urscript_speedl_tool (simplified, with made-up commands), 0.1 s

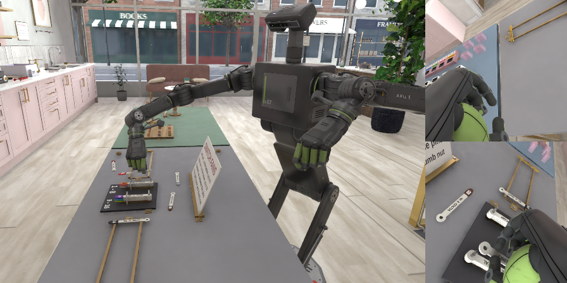R -259 485 1039, 11 99 1, 15 0 -99, 1, tips 18 34 106, 18 57 107, 6 44 67, -10 42 60, -22 41 54. L 248 294 657, 0 100 -1, 88 1 47, 8, tips 17 -30 107, 18 -64 108, 7 -43 74, -10 -40 66, -22 -39 60. Base. Camera 561, 1 32 95, 100 -2 0

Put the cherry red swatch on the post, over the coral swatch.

right: speedl(in_tool([-0.007, 0.002, 0.022, 0.00, 0.00, 0.00]), a=5)
right: rq_move(255)
right: set_thumb([0.000, 0.000, 0.000])
right: set_index([0.000, 0.000, 0.000])
right: set_middle([0.000, 0.000, 0.000])
right: set_ring([0.000, 0.000, 0.000])
right: set_little([0.000, 0.000, 0.000])
left: speedl(in_tool([0.000, 0.000, 0.000, 0.00, 0.00, 0.00]), a=5)
left: rq_move(233)
left: set_thumb([0.000, 0.000, 0.000])
left: set_index([0.000, 0.000, 0.000])
left: set_middle([0.000, 0.000, 0.000])
left: set_ring([0.000, 0.000, 0.000])
left: set_little([0.000, 0.000, 0.000])
set_base([0.000, 0.000, 0.00])
